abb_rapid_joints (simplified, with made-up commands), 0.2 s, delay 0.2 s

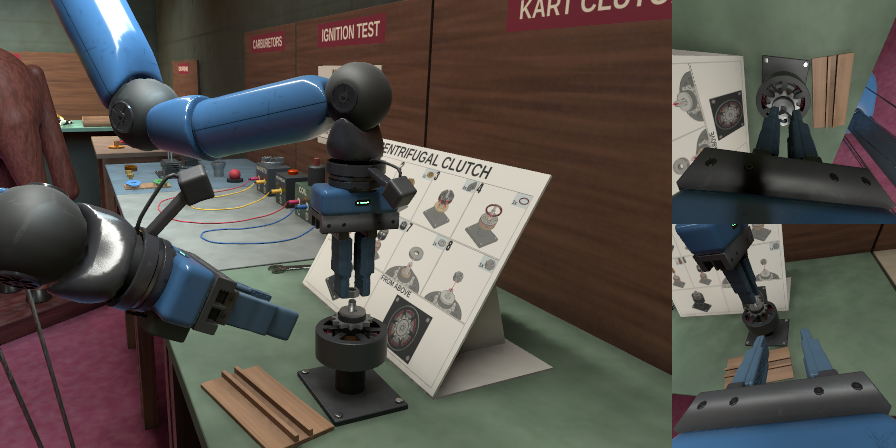R joints -7 -4 99 50 -55 120, 529 -25 1006, 54 69 -48, 79 -62 0, 44. L joints -10 24 79 0 -103 136, 571 130 986, -1 0 -100, -80 -59 1, 16. Torso joints 826. Base. Camera 744 -508 1234, -28 93 -25, 96 30 2
T_ROB_R: MoveAbsJ [-6.5,-4.3,98.7,49.6,-54.6,119.7], v10, fine, tool0;
T_ROB_R: g_MoveTo 44.2;
T_ROB_L: MoveAbsJ [-9.9,24.1,78.8,0.1,-103.4,136.4], v10, fine, tool0;
T_ROB_L: g_MoveTo 15.8;
Set_torso [826.1];
Set_base [0.0,0.0,0.0];

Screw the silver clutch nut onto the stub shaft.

T_ROB_L: MoveAbsJ [-10.0,24.3,77.1,-0.2,-101.9,136.1], v40, fine, tool0;
T_ROB_L: g_MoveTo 12.0;
Set_base [0.0,0.1,0.0];
